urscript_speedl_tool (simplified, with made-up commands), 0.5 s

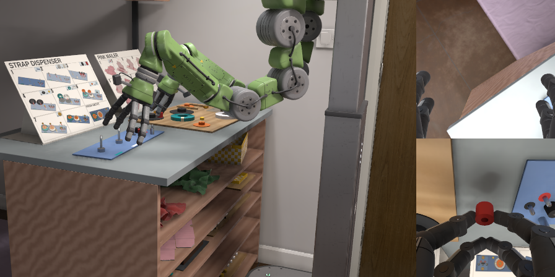R -193 373 1931, -45 88 13, -29 0 -96, 15, tips 19 -16 146, 18 15 146, -18 5 146, -18 -5 146. L -226 317 1329, -38 91 -17, -56 -8 83, 126, tips 18 74 147, 18 -74 147, -18 -74 147, -18 74 147. Base. Camera 449, 1 24 97, 100 -3 0

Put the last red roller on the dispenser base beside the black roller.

right: speedl(in_tool([-0.032, 0.169, 0.014, -0.30, 0.01, -0.56]), a=5)
right: rq_move(254)
right: set_thumb([0.000, 0.000, 0.000])
right: set_index([0.000, 0.000, 0.000])
right: set_middle([0.000, 0.000, 0.000])
right: set_ring([0.000, 0.000, 0.000])
left: speedl(in_tool([0.000, 0.000, 0.001, 0.00, 0.00, 0.00]), a=5)
left: rq_move(0)
left: set_thumb([0.000, 0.000, 0.000])
left: set_index([0.000, 0.000, 0.000])
left: set_middle([0.000, 0.000, 0.000])
left: set_ring([0.000, 0.000, 0.000])
set_base([0.000, 0.000, 0.000])
